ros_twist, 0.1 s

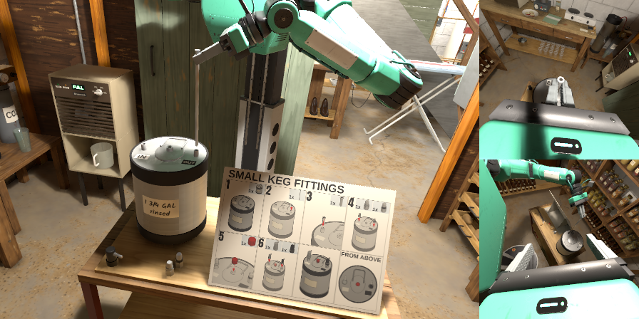R 320 -80 749, 24 71 -66, 93 3 37, 110. L 556 172 521, 42 -74 -53, -87 -50 1, 7. Base. Camera 1149 655 687, -75 -44 -49, -54 84 8

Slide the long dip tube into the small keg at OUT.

right_twist: {linear: {x: 0.000, y: 0.000, z: 0.000}, angular: {x: 0.00, y: 0.00, z: 0.00}}
right_gripper: {position: 0.110}
left_twist: {linear: {x: 0.011, y: 0.004, z: -0.029}, angular: {x: 0.00, y: 0.00, z: 0.00}}
left_gripper: {position: 0.000}
cmd_vel: {linear: {x: 0.000, y: 0.000}, angular: {z: 0.00}}
